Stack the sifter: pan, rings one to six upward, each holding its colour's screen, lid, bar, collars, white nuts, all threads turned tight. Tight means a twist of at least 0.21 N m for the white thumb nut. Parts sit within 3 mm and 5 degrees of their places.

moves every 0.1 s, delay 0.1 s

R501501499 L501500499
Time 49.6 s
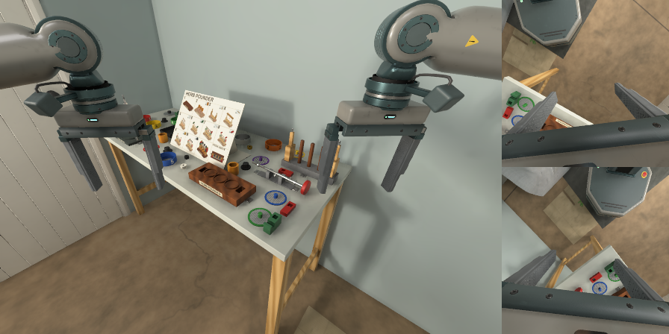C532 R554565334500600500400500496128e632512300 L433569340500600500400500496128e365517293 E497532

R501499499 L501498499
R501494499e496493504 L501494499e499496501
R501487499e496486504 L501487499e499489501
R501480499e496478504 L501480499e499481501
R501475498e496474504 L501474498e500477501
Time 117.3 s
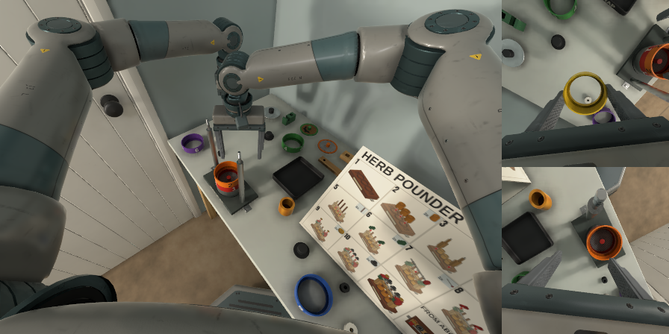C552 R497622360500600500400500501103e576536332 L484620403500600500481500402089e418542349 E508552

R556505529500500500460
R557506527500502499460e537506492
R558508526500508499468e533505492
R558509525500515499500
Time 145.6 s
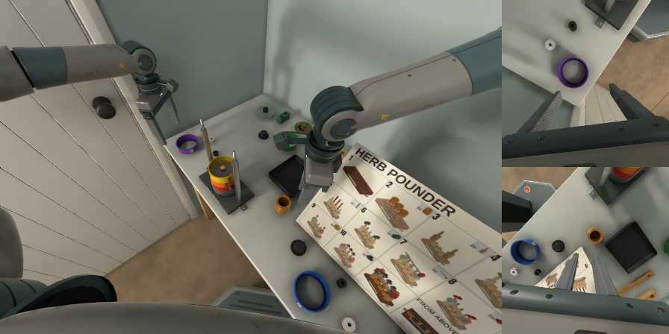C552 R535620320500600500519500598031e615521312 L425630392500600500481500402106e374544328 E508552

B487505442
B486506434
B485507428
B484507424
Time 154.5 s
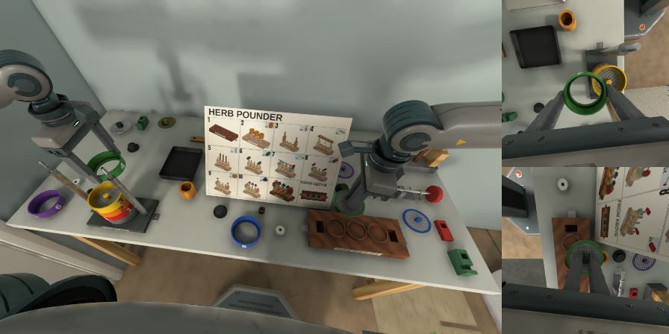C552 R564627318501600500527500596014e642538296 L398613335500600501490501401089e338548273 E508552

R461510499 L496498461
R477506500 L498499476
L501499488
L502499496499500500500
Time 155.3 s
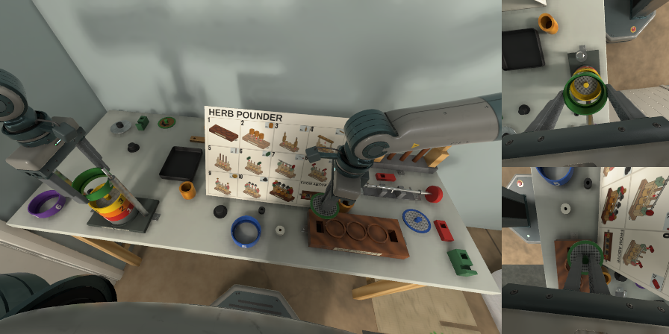C552 R553630318500600500527500596014e634540305 L397613324500600500490500400089e336551265 E508552

hold
R502500498
hold
hold
hold
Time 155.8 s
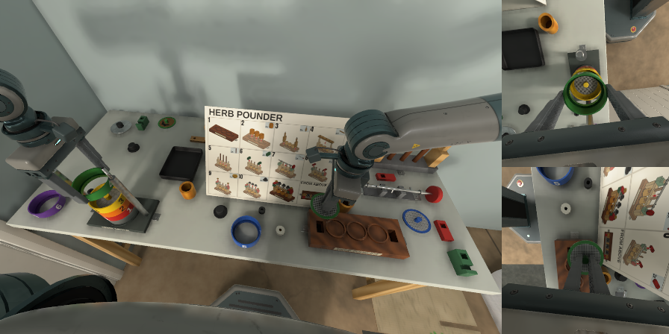C552 R553630318500600500527500596014e634540305 L397613324500600500490500400089e336551265 E508552

L501509498
L501519497
L502523497
L501520497
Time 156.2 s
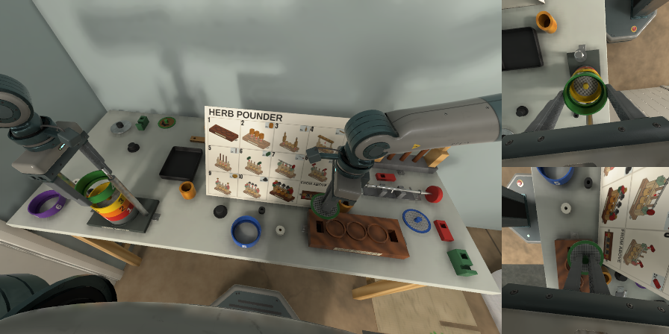C552 R553630318500600500527500596014e634540305 L397619324500600499490500400089e336551265 E508552

L501514498
L501510499
L501505499
L501502499
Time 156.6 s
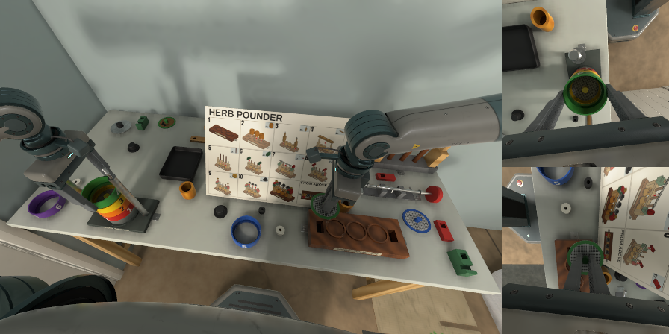C552 R553630318500600500527500596014e634540305 L397623324500600500490500400089e336552265 E508552

hold
hold
L501499499500500500514
hold
hold
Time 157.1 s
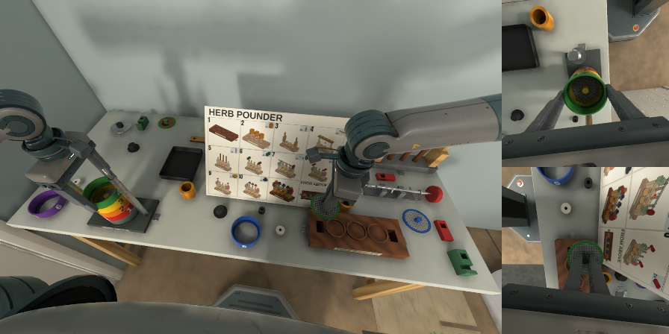C552 R553630318500600500527500596014e634540305 L397624324500600500490500400103e336552265 E508552

hold
L501491499
L501476499
L511467500
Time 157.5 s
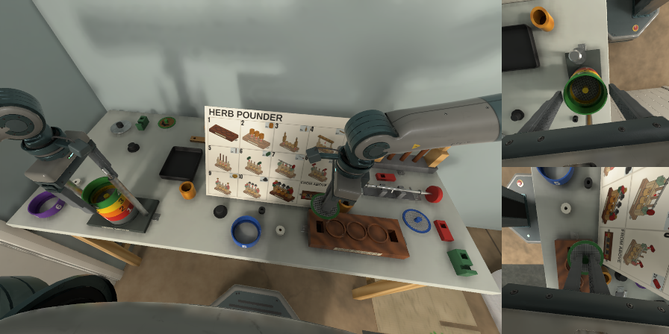C552 R553630318500600500527500596014e634540305 L397621324500600500490500400103e336551265 E508552

R501499499 L531467503
L551475506500500501503
L563485508e522476569
L568491508e528472573
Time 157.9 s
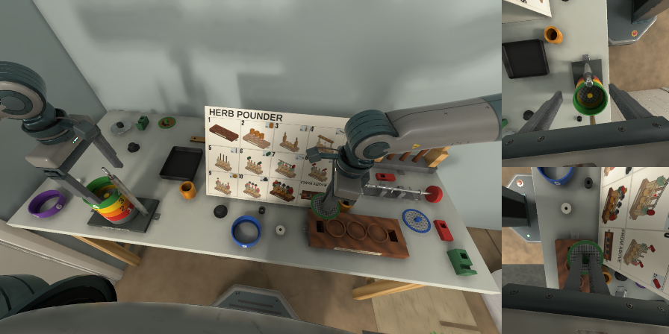C552 R553630318500600500527500596014e634540305 L412612326500600500490500400106e340546281 E508552

L568494507
L569495506
L570496505
L570496502e552481567
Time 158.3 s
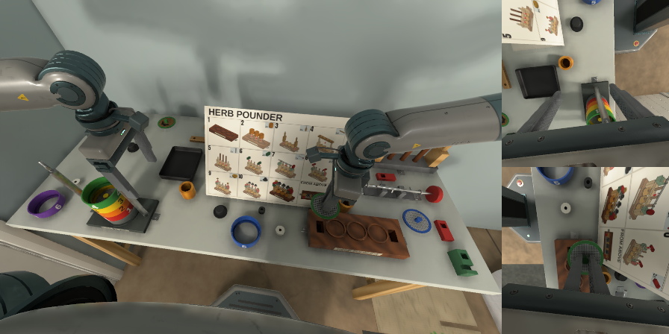C552 R553630318500600500527500596014e634540305 L435610329499600500491500400106e355537307 E508552

L570497499e556481562
L569497493e560482557
L568498487e565485553
L567498481e568487548
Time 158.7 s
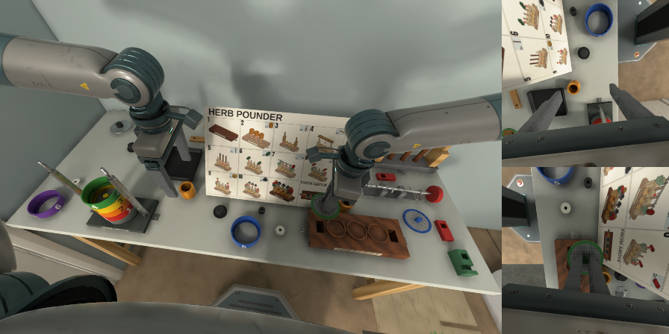C552 R553630317500600500527500596014e634540305 L460609327499600500491500400106e377530328 E508552

L566499477e572490544
L565499474e575491538
L564499473e579491532
L563499473
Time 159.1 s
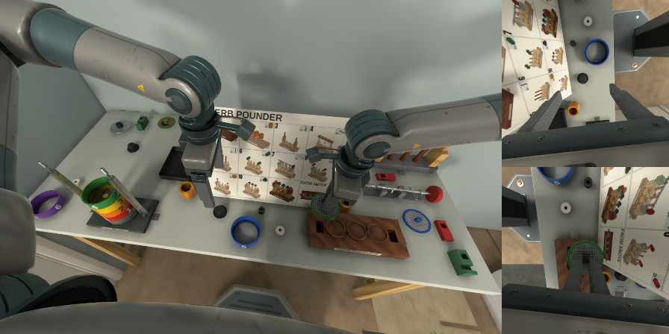C552 R553630317500600500527500596014e634540305 L483609319499600500491500400106e404526342 E508552

L561499474
L554499476
L543499480
L529499486
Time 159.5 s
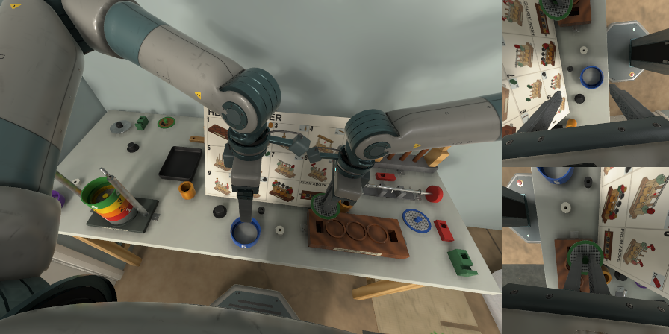C552 R553630317500600500527500596014e633540305 L502609311499600500491500400106e429524348 E508552

L515500492
hold
hold
hold
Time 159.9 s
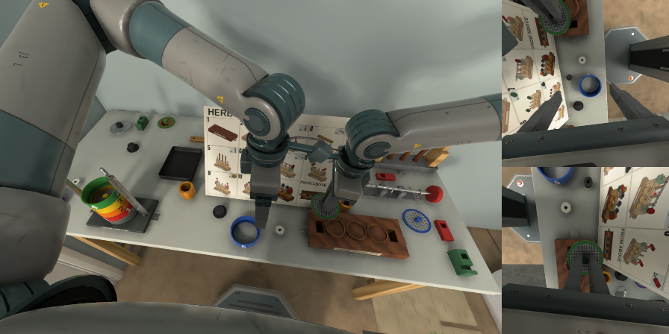C552 R553630317500600500527500596014e634540305 L507609309499600500491500400106e435524349 E508552

hold
L499499499
hold
L498499499e496498500
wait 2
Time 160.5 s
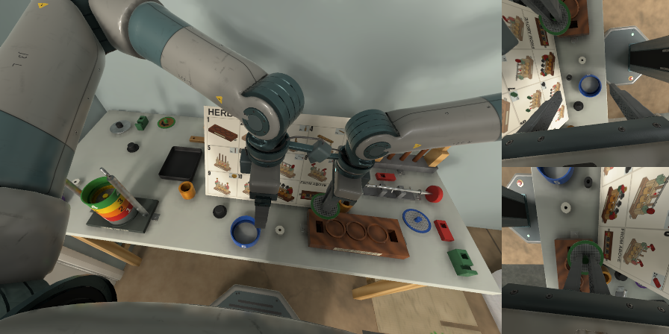C552 R553630317500600500527500596014e633540305 L506609309500600500491500400106e434523348 E508552

hold
hold
B499500503
B498501513
B496502527
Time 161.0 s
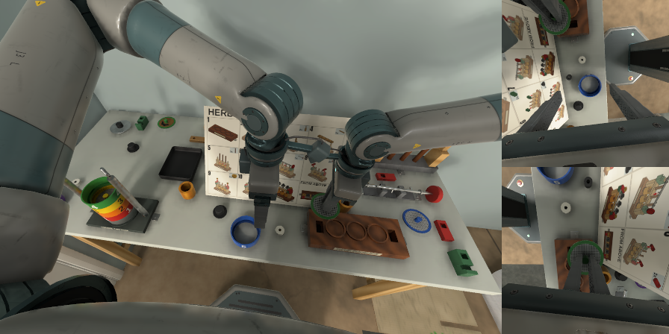C552 R553630317500600500527500596014e633540305 L506609309500600500491500400106e433523348 E508552

B493502542
B490502554
B489503563
B488504569
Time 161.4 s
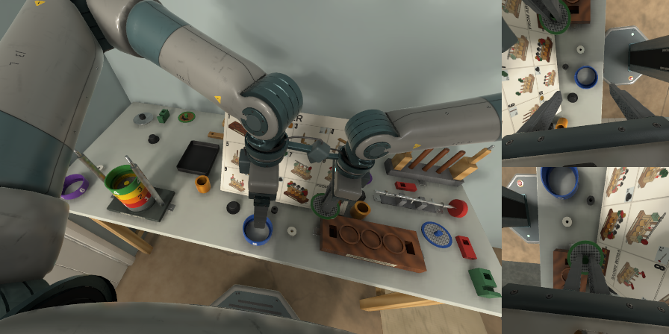C552 R553630317500600500527500596014e631540307 L506609309500600500491500400106e430523346 E508552

B487504573
B487503575
B488503572
B489503566
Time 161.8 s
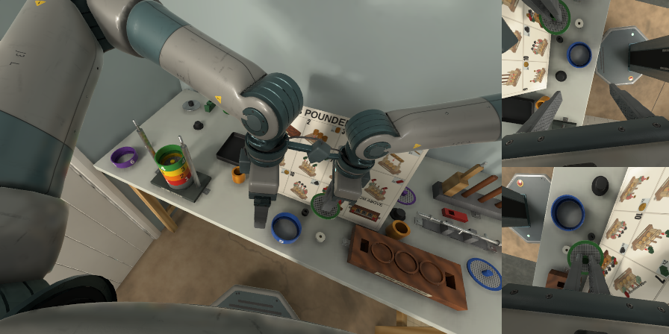C552 R553630317500600500527500596014e631540307 L506609309500600500491500400106e431523346 E508552

B490503557
B492502547
B494502534
B497501519
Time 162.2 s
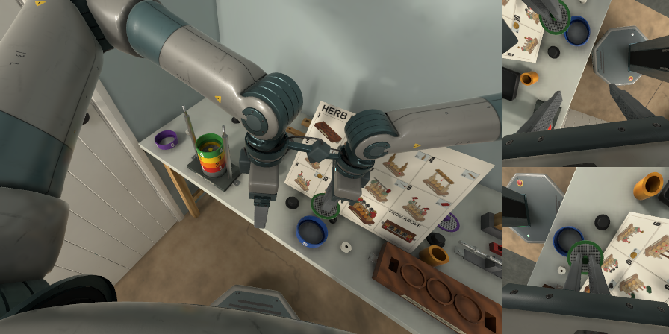C552 R553630317500600500527500596014e633540306 L506609309500600500491500400106e433523348 E508552

hold
hold
hold
hold
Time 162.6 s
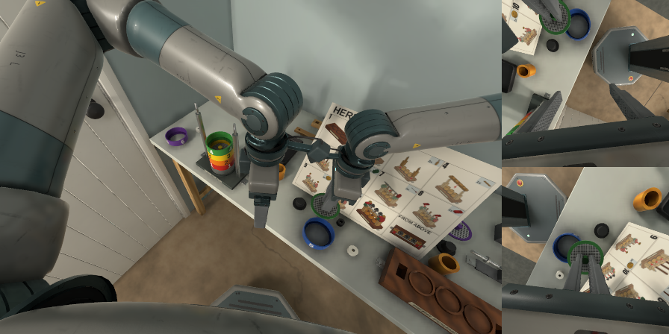C552 R553630317500600500527500596014e633540304 L506609309500600500491500400106e434523348 E508552

hold
R490496510
R482493523
R472489537
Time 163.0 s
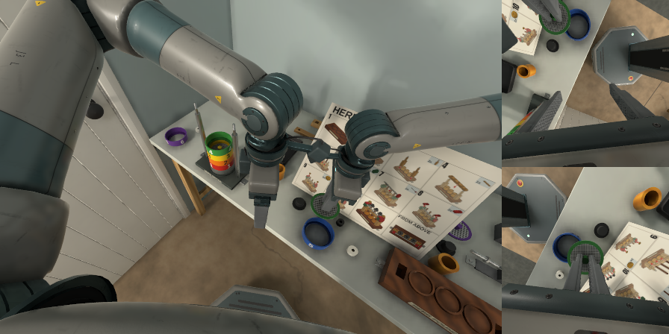C552 R551629319500600500527500596014e631540307 L506609309500600500491500400106e434523349 E508552

R467487545
R463485549
R462485550e459492527
R463485550e459493525
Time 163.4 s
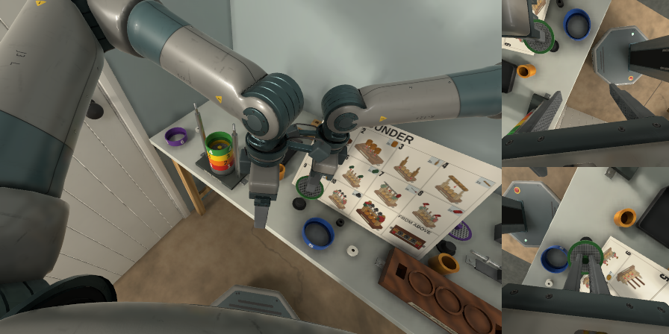C552 R540625335500600499527501596014e618537316 L506609309499600500491500400106e434523348 E508552

R463485550e459494523
R463485550e457496522
R463485550
R463485550
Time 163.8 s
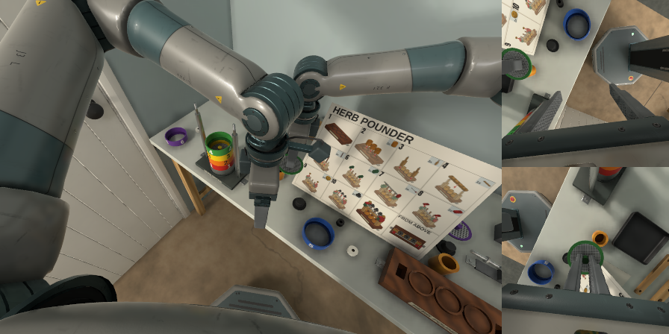C552 R527620353500600499527501596014e602535325 L506609309499600500491500400106e434523348 E508552

R463486550
R463486550502501500500
R463485550
R463485549
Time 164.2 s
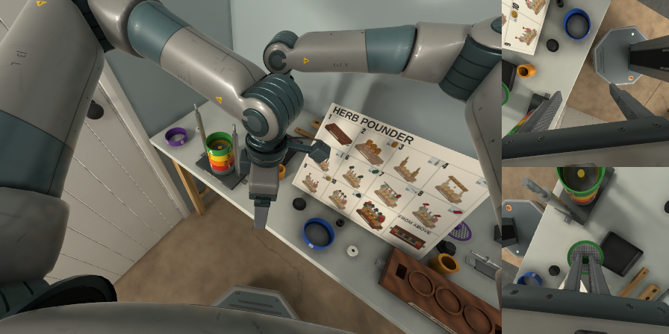C552 R514615371500600499528501596014e585535331 L506609309499600500491500400106e435523348 E508552

R461485547
R455486538501500500500
R449487524
R447490501
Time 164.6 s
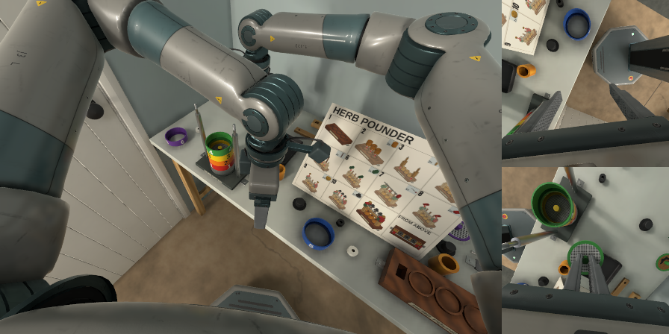C552 R500610387500600499528501596014e562536334 L506609308499600500491500400106e435523348 E508552

R448492479
R454495464
R461497457
R470499461
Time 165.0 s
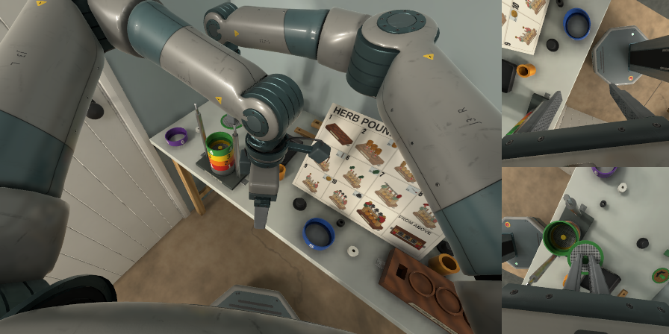C552 R482608381501600501528499596014e552534333 L506609308500600500491500400106e435523348 E508552

R477500468
R487499481
R494499490
hold
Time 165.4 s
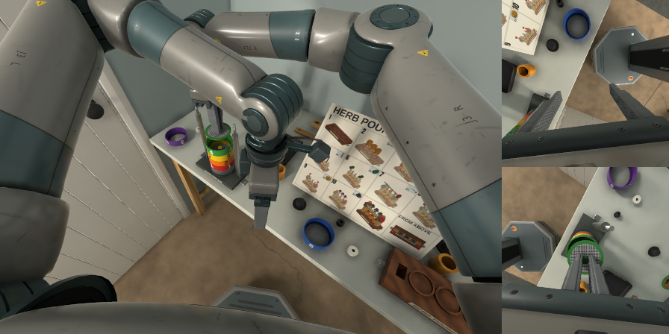C552 R474608371501600500528499596014e550534333 L506609309500600500491500400106e435523348 E508552

hold
hold
R502511498
R503523497
R503529497
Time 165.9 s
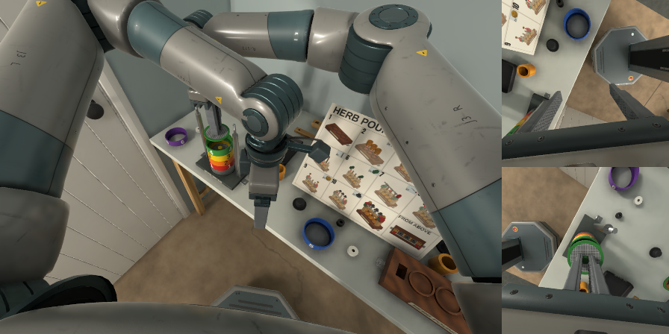C552 R474610371500600500528500596014e550536333 L506609309500600500491500400106e435523348 E508552

R502525498
R501520499
R500517499
R500513499
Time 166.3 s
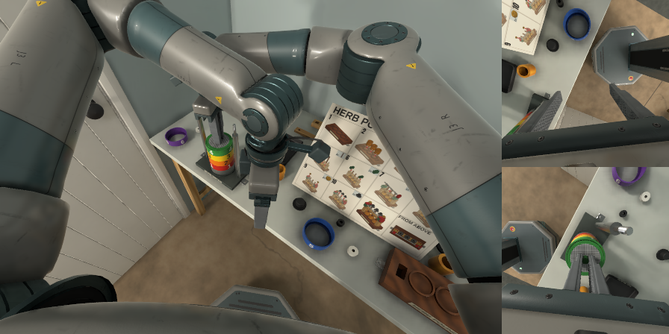C552 R474619370501600500528500596014e550541334 L506609309500600500491500400106e435523348 E508552

R500509499
R501505499
hold
hold
